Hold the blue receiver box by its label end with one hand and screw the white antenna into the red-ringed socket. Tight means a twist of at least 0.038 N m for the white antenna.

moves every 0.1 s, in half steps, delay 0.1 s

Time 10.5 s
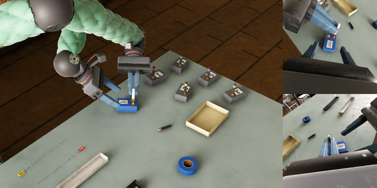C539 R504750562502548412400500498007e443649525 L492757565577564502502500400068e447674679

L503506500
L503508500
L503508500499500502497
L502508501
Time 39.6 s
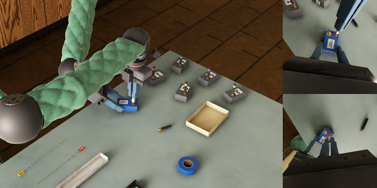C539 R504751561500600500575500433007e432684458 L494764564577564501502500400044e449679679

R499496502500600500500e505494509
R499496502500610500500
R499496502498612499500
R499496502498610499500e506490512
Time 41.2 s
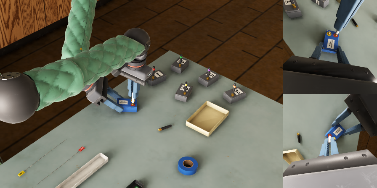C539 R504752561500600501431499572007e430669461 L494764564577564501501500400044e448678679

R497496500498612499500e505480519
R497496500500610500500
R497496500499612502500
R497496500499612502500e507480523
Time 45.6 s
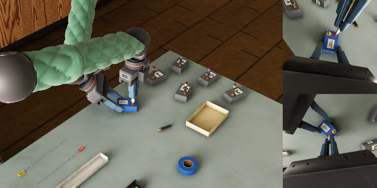C539 R504751561500600500555500584007e428660465 L494764564577564501502500400044e448679679

R499496502500544500500
R497496500500584500500
R496496502500604500500e506478525
R499496502500610500500
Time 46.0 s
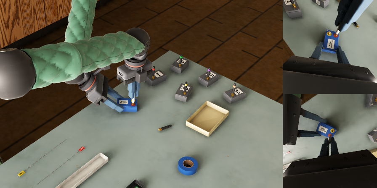C539 R504751561500600500589500546007e428656467 L494764564577564501501500400044e448679679

R499496502500610500500
R499496502500602500500
R497496500499566502500
hold
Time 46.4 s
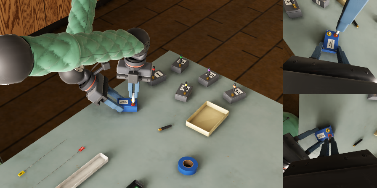C539 R504751561500600500598500480007e427650471 L494764564577564501501500400044e448679679

hold
hold
R499496502498500499511
hold
hold
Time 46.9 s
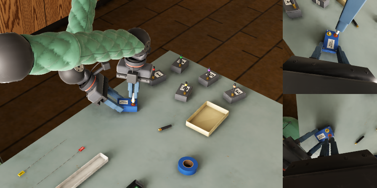C539 R504751561500600500598500478012e427650471 L494764564577564501502500400044e449679679

hold
R496498502500476500500
R497498503500434500500e514530496
R499498502500404500500
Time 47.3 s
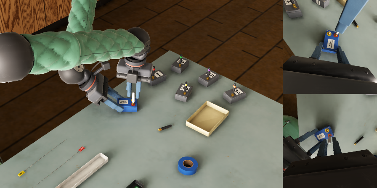C539 R504751561500600500600500491018e427652470 L494764564577564501502500400044e449679679

R499496502500392500500
R497498500500392500500e514542489
R497496500500392500500
R497496503500418500500
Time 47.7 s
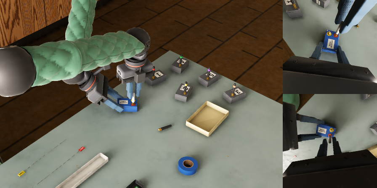C539 R504751561500600500575500566018e428659466 L494764564577564501502500400044e449679679

R497498503500460500500
hold
hold
R499496502
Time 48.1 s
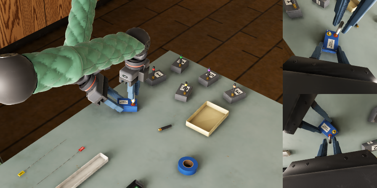C539 R504752561500600500554500584018e429661465 L494764564577564501502500400044e449679679

R499496502500500500482
hold
hold
hold
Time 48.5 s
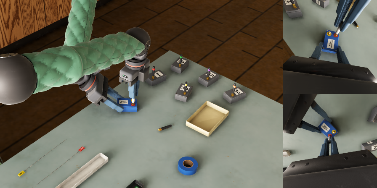C539 R504751561500600500554500584007e429661465 L494764564577564501502500400044e449679679

R497496500498526499500
R497496500498568499500e506488518
R499496502500596500500
R499496502500608500500e504476527
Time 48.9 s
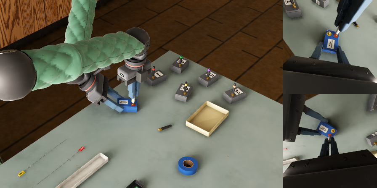C539 R504751561500600500585500553007e428657467 L494764564577564501501500400044e449678679

R499496502500608500500
R496496502500610500500
R497496500500582500500
R499496502500542500500
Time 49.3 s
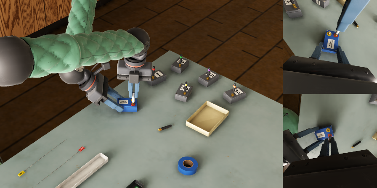C539 R504751561500600500599500483007e427651470 L494764564577564501501500400044e448679679

hold
hold
hold
R499496502498500499523
hold
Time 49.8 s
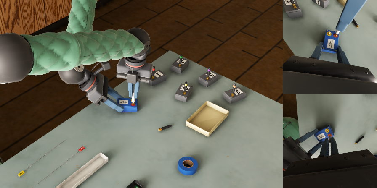C539 R504751561500600500598500478007e427650471 L494764564577564501502500400044e449679679

hold
R496498502500500500500
R496498502
hold
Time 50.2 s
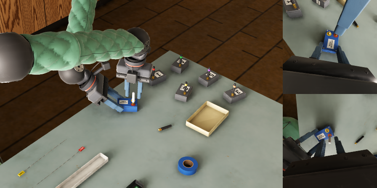C539 R504751561500600500598500478030e427650471 L494764564577564501502500400044e449679679

R499496502 L499498502500500500528
hold
hold
hold
L497496500
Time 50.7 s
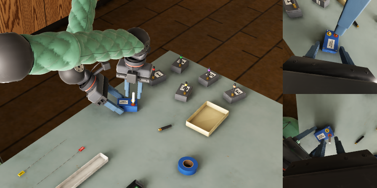C539 R504751561500600500598500478030e427650471 L495765564576564501502500400072e449679679

hold
hold
hold
R499490502 L496490502
R499482502 L492484501
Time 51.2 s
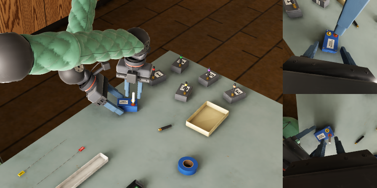C539 R504751561500600500598500478030e427650471 L494764564576564501502500400072e448678679

R499466502 L485474503
R502450501e501490511 L478464502
R506430502 L466456501
R510414503 L455452502e493474499
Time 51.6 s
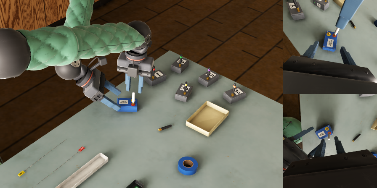C539 R505741561500600500598500478030e424646471 L490758564577564501502500400072e447675680

R514412501 L446454503e493474499
R517412501 L442458502e494478498
R512436502 L452470502
R509452502 L463478501
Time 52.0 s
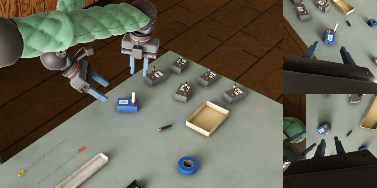C539 R508724561500600500598500478030e422640472 L478749564577564501502500400072e445668680

R503476503 L479486501
R500490503
hold
hold
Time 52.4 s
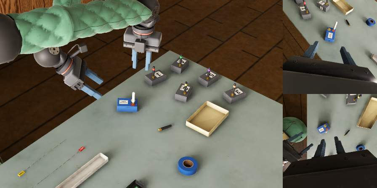C539 R509721561500600500598500478030e421640472 L476748564576564501502500400072e445667680

hold
hold
hold
hold
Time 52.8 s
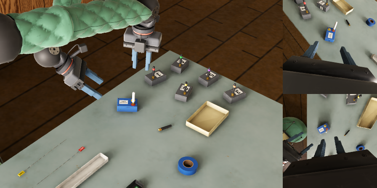C539 R509721561500600500598500478030e421640472 L476748564576564501502500400072e445667680

hold
hold
hold
hold
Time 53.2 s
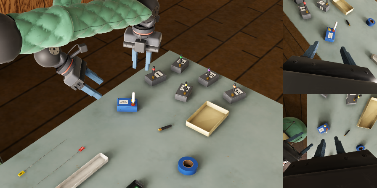C539 R509721561500600500598500478030e421640472 L476748564576564501502500400072e445667680

done
